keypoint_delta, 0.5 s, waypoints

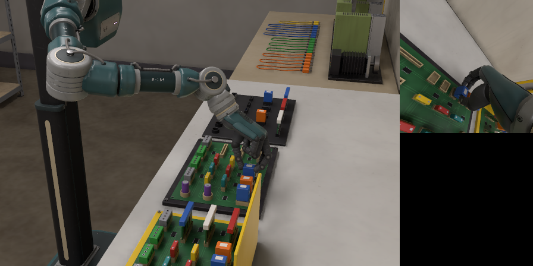R 121 625 1101, -2 98 -22, 97 -3 -24, 22, tips 15 27 124, 23 65 125, 6 65 125, -10 43 56, -22 41 51. Base. Camera 697, 0 44 90, 100 0 0

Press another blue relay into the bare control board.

R500506500515499496487500503t501522493i498489496m500489496r500499500l501499501 B500500500
